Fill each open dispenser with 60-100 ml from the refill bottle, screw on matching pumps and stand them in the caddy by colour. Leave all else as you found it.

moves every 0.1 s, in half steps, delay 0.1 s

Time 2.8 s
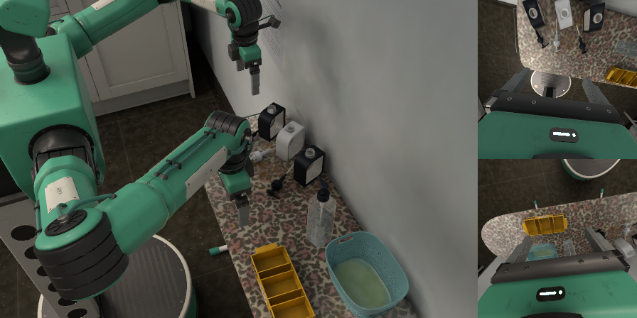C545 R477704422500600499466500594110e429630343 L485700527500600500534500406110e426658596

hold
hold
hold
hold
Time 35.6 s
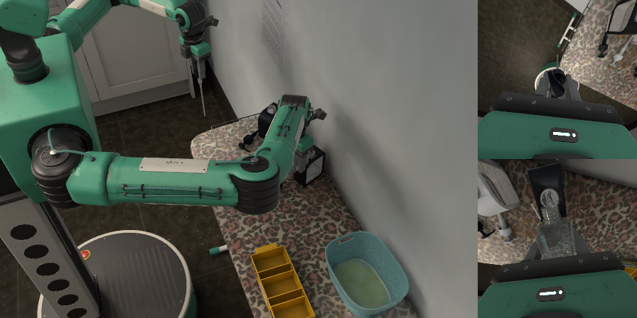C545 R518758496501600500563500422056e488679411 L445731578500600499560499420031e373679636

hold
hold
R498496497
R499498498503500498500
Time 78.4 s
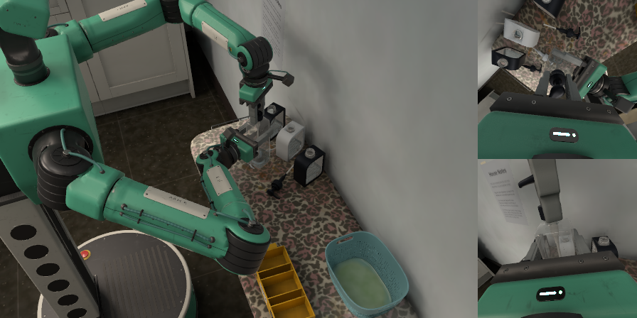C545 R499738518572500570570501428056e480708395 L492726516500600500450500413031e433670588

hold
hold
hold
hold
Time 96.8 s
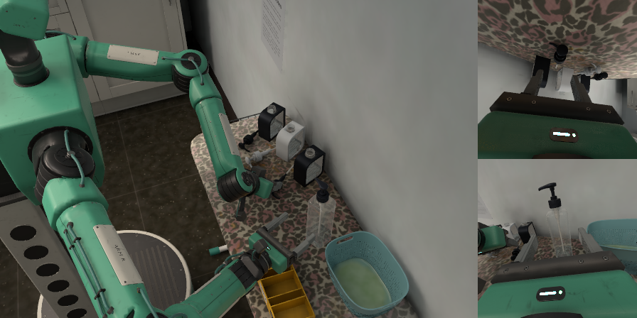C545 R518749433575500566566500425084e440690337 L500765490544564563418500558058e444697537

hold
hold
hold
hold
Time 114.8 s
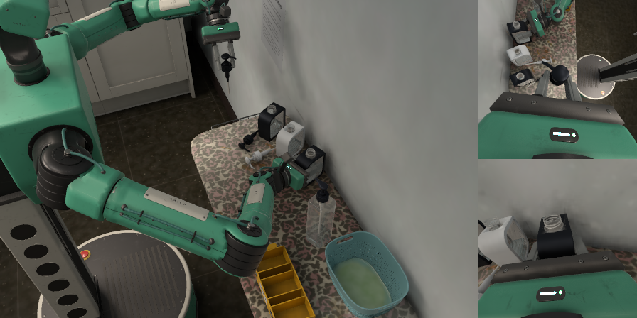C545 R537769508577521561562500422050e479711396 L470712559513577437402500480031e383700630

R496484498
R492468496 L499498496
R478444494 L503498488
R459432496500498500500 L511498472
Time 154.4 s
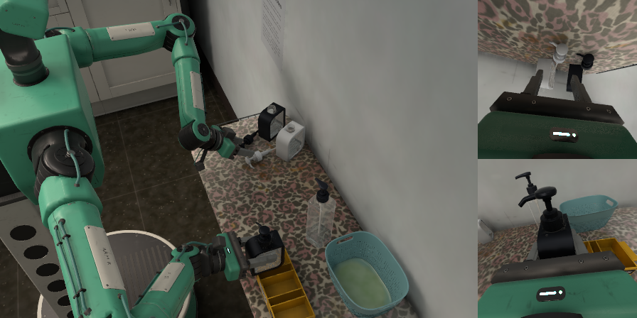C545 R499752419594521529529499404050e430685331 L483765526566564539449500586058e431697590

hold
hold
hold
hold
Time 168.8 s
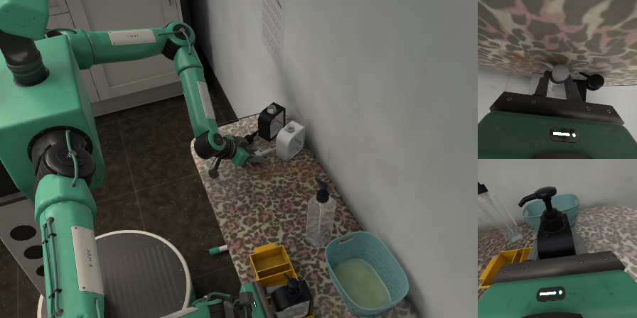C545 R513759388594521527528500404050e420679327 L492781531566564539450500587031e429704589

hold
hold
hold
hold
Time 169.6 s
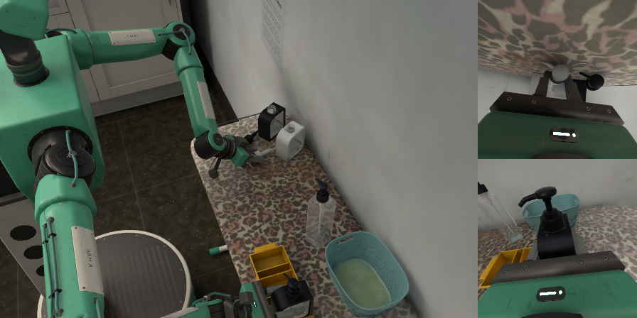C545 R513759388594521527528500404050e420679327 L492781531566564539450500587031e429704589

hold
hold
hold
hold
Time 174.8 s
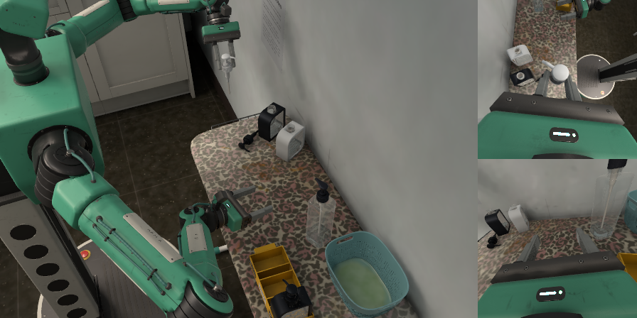C545 R496759471583520551553500415076e465706364 L470712559513576437402500480031e382692632

R522500609499484498500e552512583
R522502609499484498500e545514584
R522502609500484500500e542510586
R520500607500484500500
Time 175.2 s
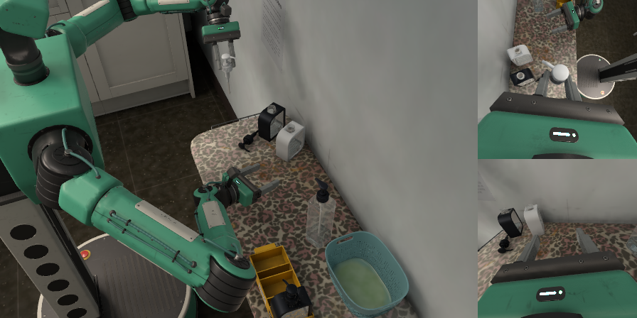C545 R501760491578520559561499421076e473708377 L470712559513576437402500480031e382692632

R519500606500484500500
R519502598498486501500 L499498498
R514500575498490501500
R508498547500492500500
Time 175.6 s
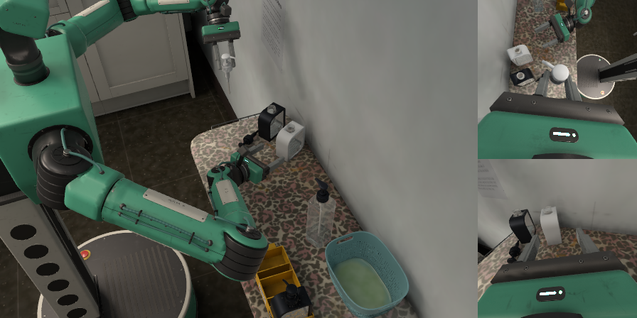C545 R505761514571521568569500428076e479710394 L470712559513576437402500480031e382692632

R503498520
hold
hold
hold
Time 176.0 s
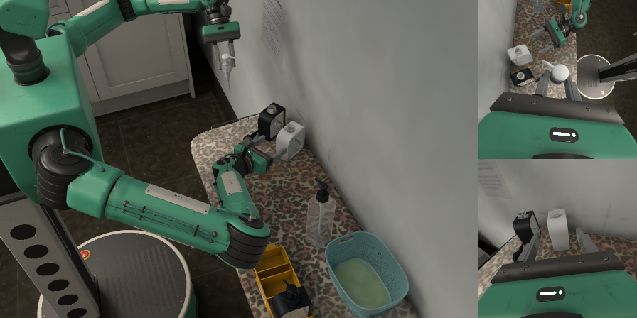C545 R507760520568521570572500430076e481710399 L470712559513576437402500480031e382692632

hold
hold
R499500496
hold
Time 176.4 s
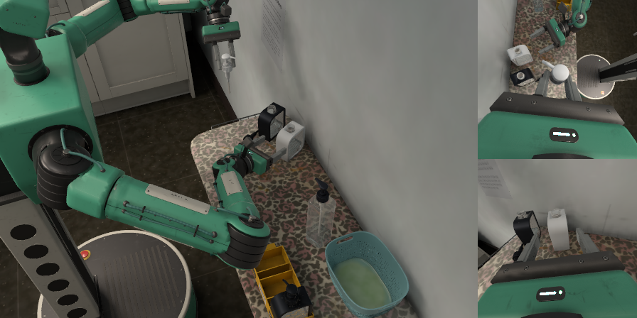C545 R507761520568521570572500430076e481710399 L470712559513576437402500480031e382692632

L499498496
hold
L499498498
hold
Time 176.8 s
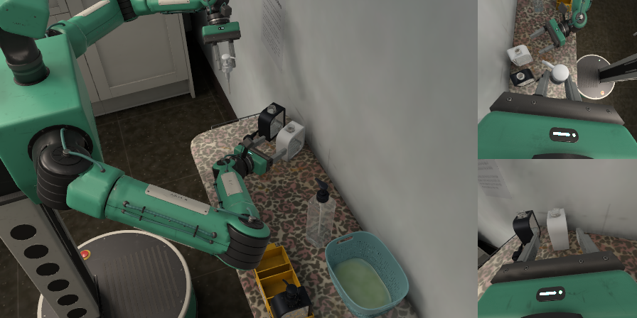C545 R507761520568521570572500430076e481710399 L470712559513576437402500480031e382693632

hold
hold
hold
hold
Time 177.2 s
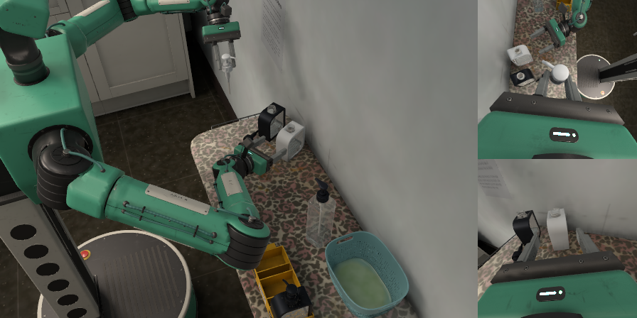C545 R507761520568521570572500430076e481710399 L470712559513576437402500480031e382693632

hold
hold
hold
hold
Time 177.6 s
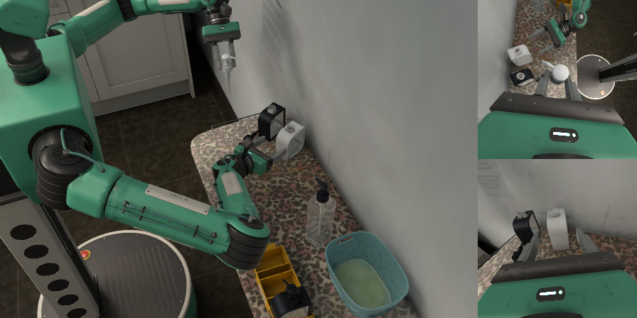C545 R507761520568521570572500430076e481710399 L470712559513576437402500480031e382693632

hold
hold
hold
hold
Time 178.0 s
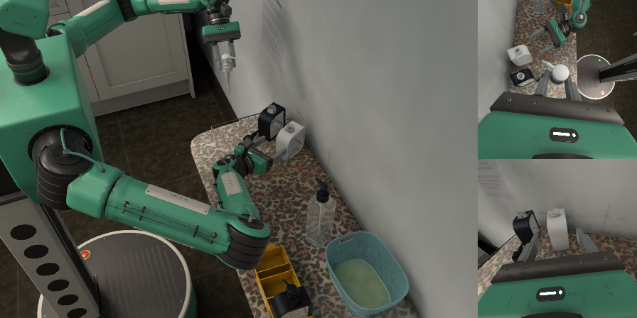C545 R507761520568521570572500430076e481710399 L470712559513576437402500480031e382693632

hold
hold
hold
hold
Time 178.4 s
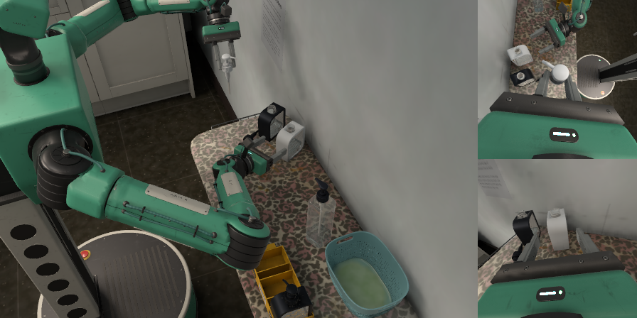C545 R507761520568521570572500430076e481710399 L470712559513576437402500480031e382693632

hold
hold
hold
hold
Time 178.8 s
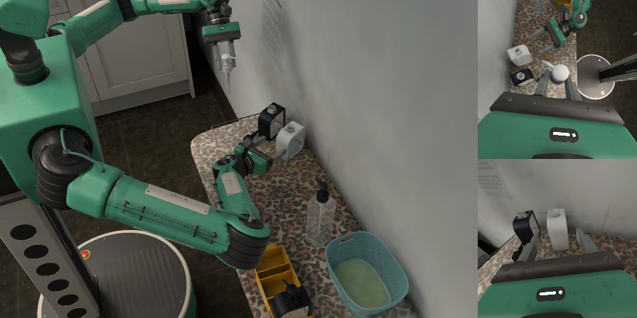C545 R507761520568521570572500430076e481710399 L470712559513576437402500480031e382693632

hold
hold
hold
hold
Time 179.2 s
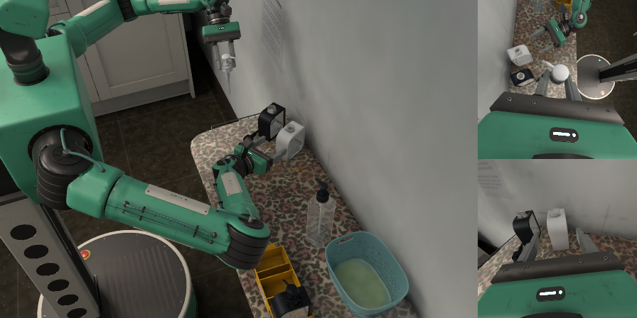C545 R507761520568521570572500430076e481710399 L470712559513576437402500480031e382693632

hold
hold
hold
hold
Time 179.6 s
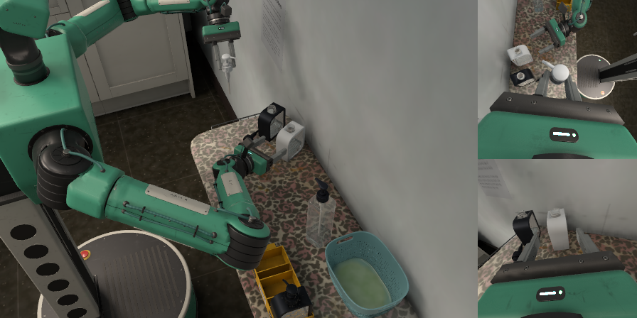C545 R507761520568521570572500430076e481710399 L470712559513576437402500480031e382693632

hold
hold
hold
hold
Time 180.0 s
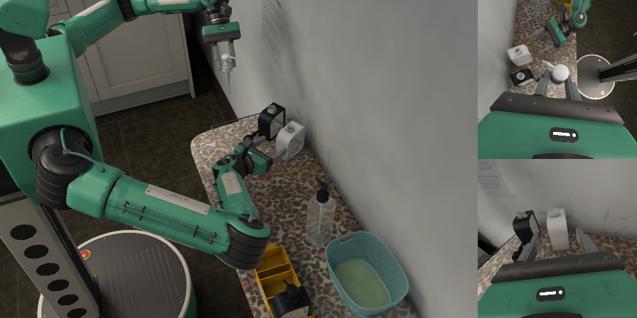C545 R507761520568521570572500430076e481710399 L470712559513576437402500480031e382693632

hold
hold
hold
hold
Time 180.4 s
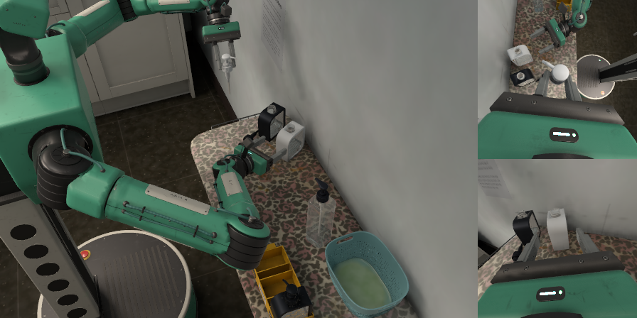C545 R507761520568521570572500430076e481710399 L470712559513576437402500480031e382693632

hold
hold
hold
hold
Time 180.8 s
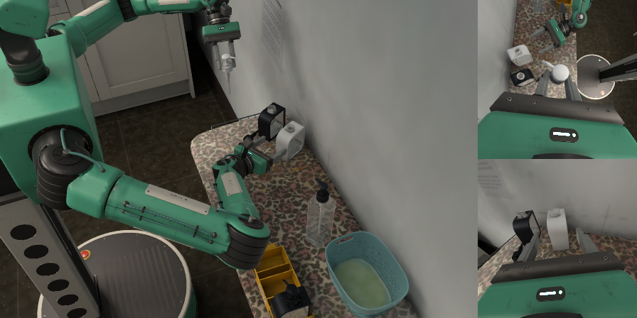C545 R507761520568521570572500430076e481710399 L470712559513576437402500480031e382693632

hold
hold
hold
hold
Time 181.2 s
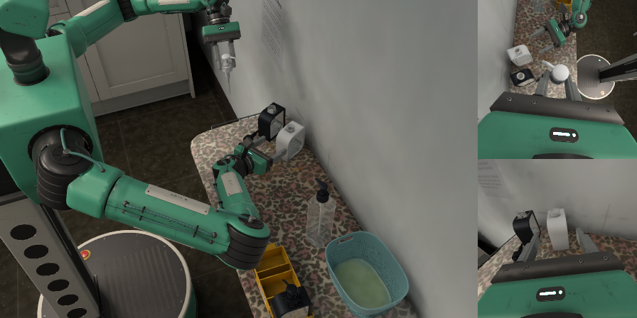C545 R507761520568521570572500430076e481710399 L470712559513576437402500480031e382693632

hold
hold
hold
hold
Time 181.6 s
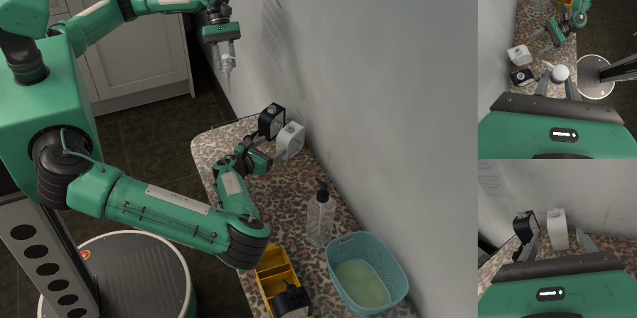C545 R507761520568521570572500430076e481710399 L470712559513576437402500480031e382693632

hold
hold
hold
hold
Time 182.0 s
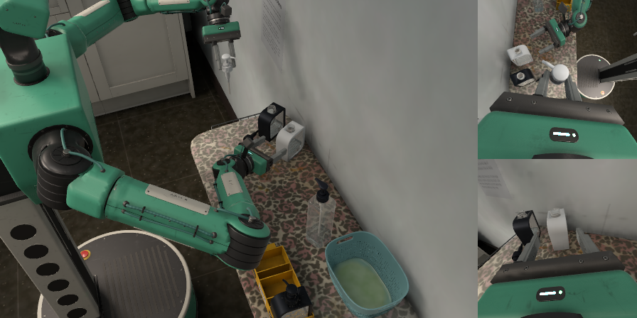C545 R507761520568521570572500430076e481710399 L470712559513576437402500480031e382693632

hold
hold
hold
hold
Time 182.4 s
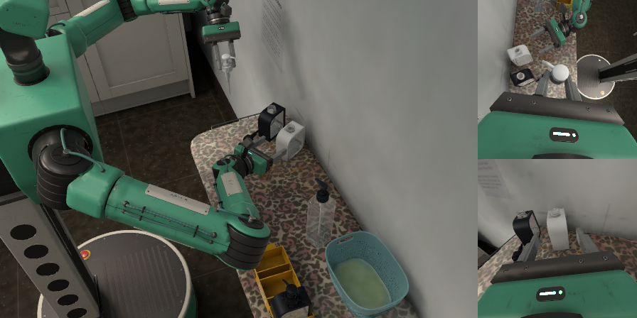C545 R507761520568521570572500430076e481710399 L470712559513576437402500480031e382693632

hold
hold
hold
hold
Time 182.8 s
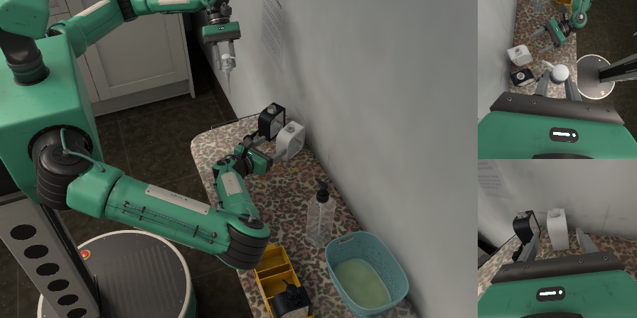C545 R507761520568521570572500430076e481710399 L470712559513576437402500480031e382693632

hold
hold
hold
hold
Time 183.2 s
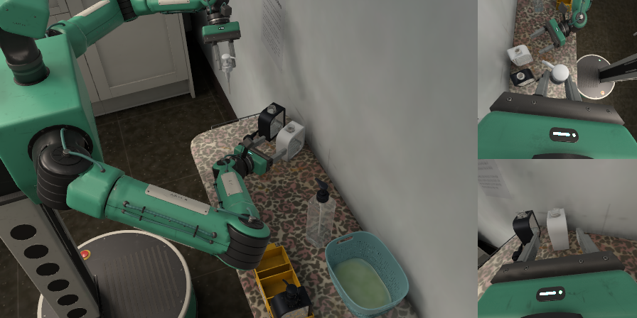C545 R507761520568521570572500430076e481710399 L470712559513576437402500480031e382693632

R508502507e505496516
R520510520
R537518540
R550526553500502500500
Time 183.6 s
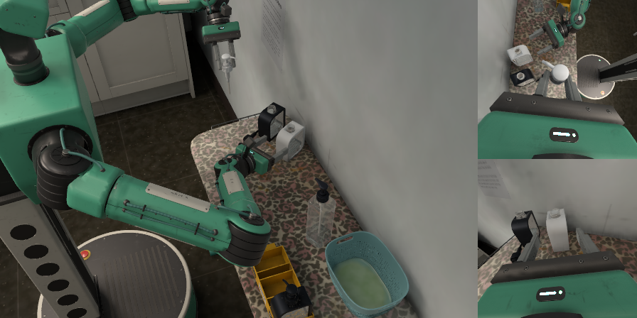C545 R509762522568521570572500430076e481709401 L470712559513576437402500480031e382692632

R556524558
R554518555
R542512543
R527508530 L498498497
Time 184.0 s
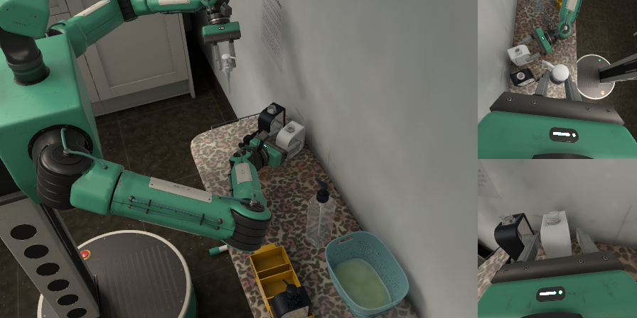C545 R520767534569520569571500429076e482713413 L471712559513576437402500480031e382692632

R512502513e502498523
hold
hold
R499498498500500500460
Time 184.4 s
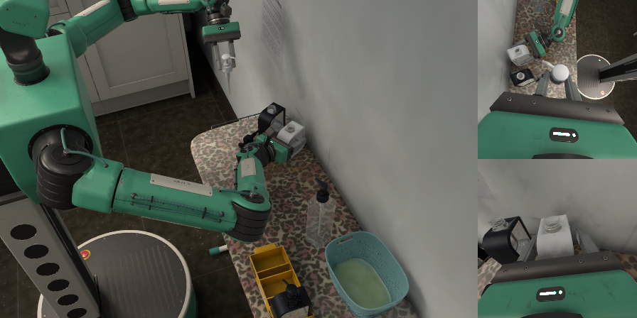C545 R524768538569521569571500429076e482713418 L470712559513576437402500480031e382692632

R499498498500500500460
R499498498500500500460
R499498498500500500460
R499498498500500500490
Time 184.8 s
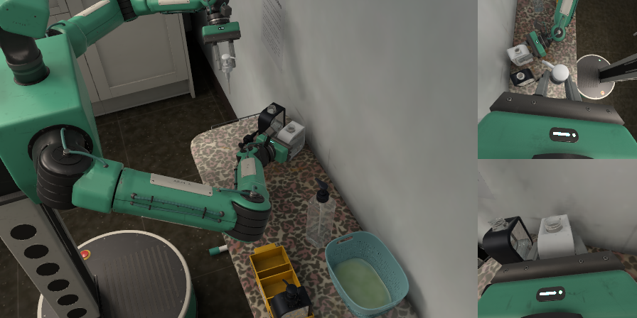C545 R524768538569521569571500429050e482713418 L470712559513576437402500480031e382692632

R499498498500500500490
R498496497500500500490 L499498496
R496482495 L505498486
R493464490 L511500472
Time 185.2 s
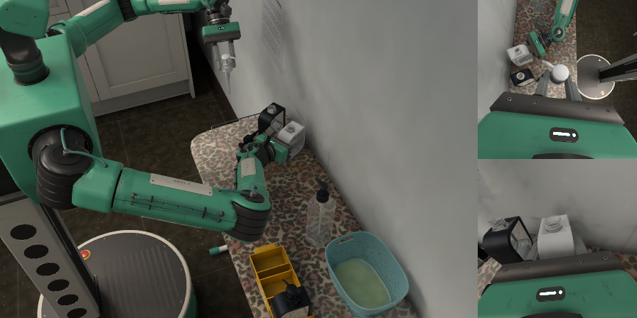C545 R524768538569521569571500429050e482712417 L471712559513576437402500480031e383693631

R476440478 L522500446
R457432462 L531500424
R435450446 L539500408
R418478437e494494445 L542502406
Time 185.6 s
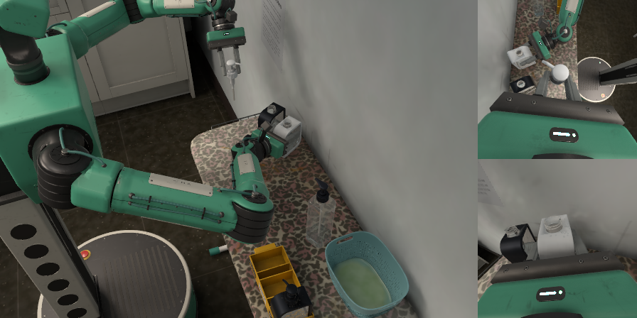C545 R518756533569521569571500429050e484706409 L476713547512576437402500480031e394693626

R411494432502502499500e488508447 L542502406
R416496438e487510452 L540502407
R434498452 L538502411
R456498468 L536502418
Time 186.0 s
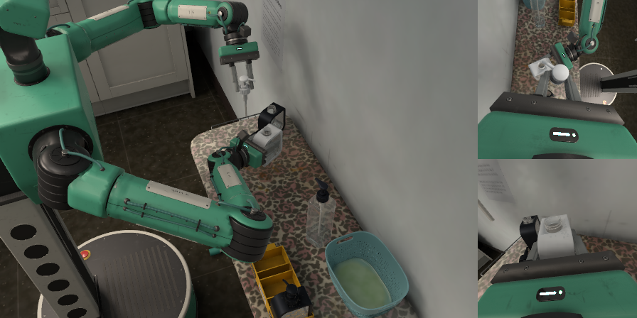C545 R502755521570521569570500429050e482707400 L485714530512577437402499480031e406693618

R478498484 L526500438
L516500461
L507498482
hold
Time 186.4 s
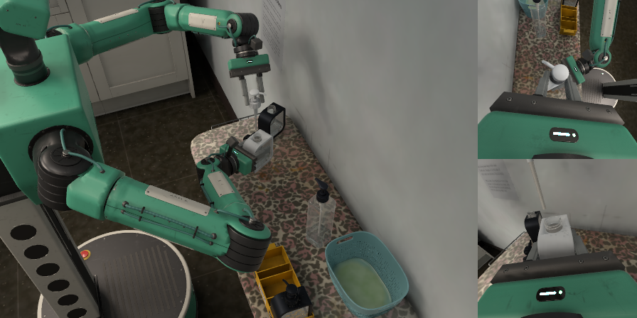C545 R497755516570520569570500429050e481708397 L491714517512577437402500480031e416693610

hold
hold
hold
hold
